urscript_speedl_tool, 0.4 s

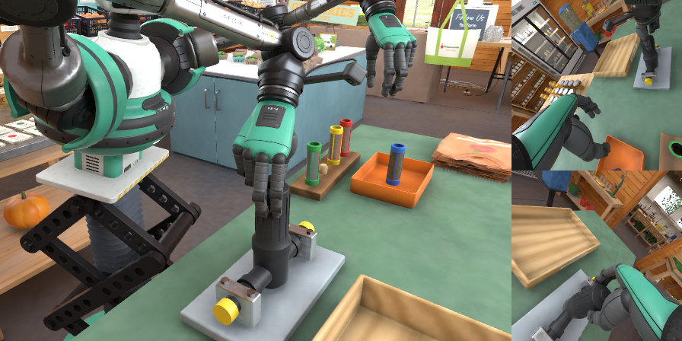R 29 273 492, 0 100 0, -31 0 -95, 39, tips 10 18 124, 24 71 125, 7 74 125, -10 43 56, -22 42 51. L 251 173 789, 0 100 0, -24 0 97, 56, tips 15 -11 124, 23 -82 126, 6 -82 126, -10 -40 66, -21 -39 59. Base. Camera 441, 0 42 91, 100 0 0

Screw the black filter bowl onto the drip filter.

speedl(in_tool([0.000, 0.001, -0.001, 0.01, 0.00, 0.66]), a=5) # right
rq_move(195) # right
set_thumb([0.009, 0.004, -0.003]) # right
set_index([-0.001, 0.003, -0.001]) # right
set_middle([0.000, 0.000, 0.000]) # right
set_ring([0.000, 0.000, 0.000]) # right
set_little([0.000, 0.000, 0.000]) # right
speedl(in_tool([0.000, 0.000, 0.000, 0.00, 0.00, 0.00]), a=5) # left
rq_move(106) # left
set_thumb([0.000, 0.000, 0.000]) # left
set_index([0.000, 0.000, 0.000]) # left
set_middle([0.000, 0.000, 0.000]) # left
set_ring([0.000, 0.000, 0.000]) # left
set_little([0.000, 0.000, 0.000]) # left
set_base([0.000, 0.000, 0.000])
